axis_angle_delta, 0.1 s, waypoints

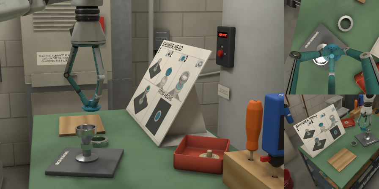R 558 -285 986, 1 0 -100, 98 -21 1, 7, tips 0 -9 199, 8 5 199, -9 6 199. Camera 403 -1213 1212, 29 93 -22, 95 -30 0

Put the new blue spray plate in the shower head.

position: -2.3 -4.5 -2.3; rotation: -0.42 0.75 -0.50 0.6; gripper: 0.8; thumb: 0.0 1.4 -0.5; index: -2.0 -1.2 -0.9; middle: 2.0 -1.2 -0.9
